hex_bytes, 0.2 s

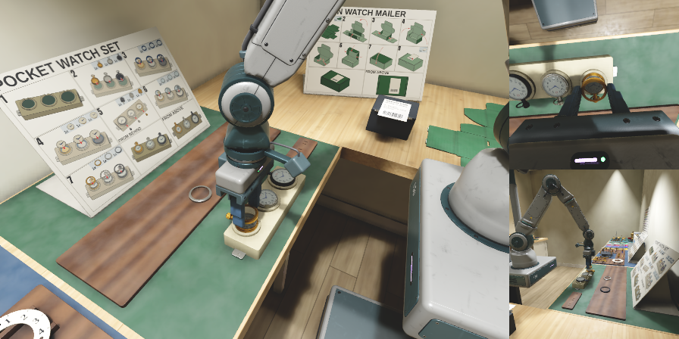R -8 394 359, 0 100 -1, -48 -1 -88, 44. Base. Camera 468, 1 64 77, 100 -2 0

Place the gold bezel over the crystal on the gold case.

80E800836800800800A52800800800
